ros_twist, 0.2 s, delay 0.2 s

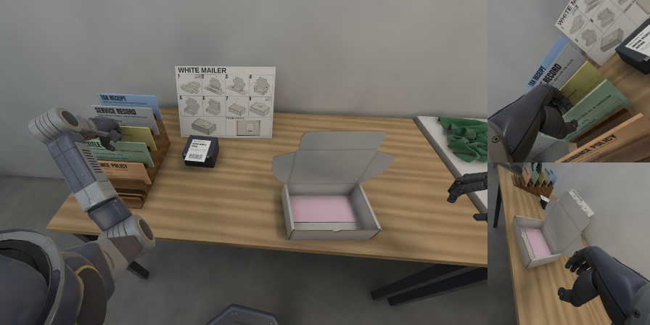R 449 -443 1007, 10 14 -99, 62 77 17, 42, tips 15 19 124, 21 76 125, 4 76 125, -13 76 122, -28 78 109. L 522 541 953, 11 22 -97, -98 -12 -14, 19, tips 15 -29 124, 21 -63 125, 4 -63 125, -12 -64 122, -28 -66 110. Base. Head 11 49. Camera 110 15 1439, 64 13 -75, 20 -98 0

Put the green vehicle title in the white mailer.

right_twist: {linear: {x: 0.000, y: 0.000, z: 0.000}, angular: {x: 0.00, y: 0.00, z: 0.00}}
right_gripper: {position: 0.042}
right_thumb: {thumb_x: 0.000, thumb_y: 0.000, thumb_z: 0.000}
right_index: {index_x: 0.000, index_y: 0.000, index_z: 0.000}
right_middle: {middle_x: 0.000, middle_y: 0.000, middle_z: 0.000}
right_ring: {ring_x: 0.000, ring_y: 0.000, ring_z: 0.000}
right_little: {little_x: 0.000, little_y: 0.000, little_z: 0.000}
left_twist: {linear: {x: 0.001, y: -0.001, z: -0.006}, angular: {x: 0.00, y: 0.00, z: 0.00}}
left_gripper: {position: 0.005}
left_thumb: {thumb_x: 0.000, thumb_y: -0.013, thumb_z: 0.000}
left_index: {index_x: 0.000, index_y: 0.016, index_z: 0.000}
left_middle: {middle_x: 0.000, middle_y: 0.017, middle_z: 0.000}
left_ring: {ring_x: 0.000, ring_y: 0.017, ring_z: 0.000}
left_little: {little_x: 0.000, little_y: 0.021, little_z: 0.000}
cmd_vel: {linear: {x: 0.000, y: 0.000}, angular: {z: 0.00}}
head: {pan: 0.00, tilt: 0.00}
